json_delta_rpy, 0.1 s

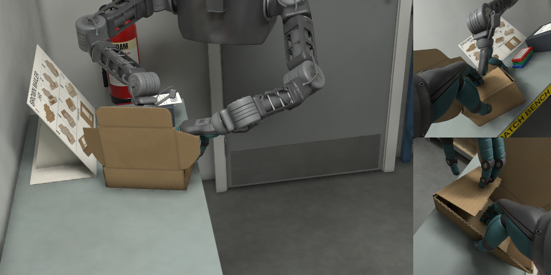R 625 -45 845, -22 -6 -97, 93 28 -23, 54, tips 14 13 124, 21 81 125, 4 81 125, -13 82 122. L 662 68 906, 6 -39 -92, -15 91 -40, 58, tips 15 -11 124, 21 -84 126, 4 -85 125, -13 -84 122. Base. Camera 2157 675 1897, -81 -29 -51, -31 95 -5

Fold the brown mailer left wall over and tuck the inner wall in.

{"right": {"grip": 0.65}, "left": {"position": {"x": 0.9, "y": -0.5, "z": -3.0}, "rotation": {"roll": 0.7, "pitch": 0.1, "yaw": 0.2}, "grip": 0.53, "thumb": {"thumb_x": 0.0, "thumb_y": -1.3, "thumb_z": 0.0}, "index": {"index_x": 0.0, "index_y": 2.2, "index_z": 0.0}, "middle": {"middle_x": 0.1, "middle_y": 1.8, "middle_z": -0.1}, "ring": {"ring_x": 0.0, "ring_y": 1.8, "ring_z": 0.0}}}
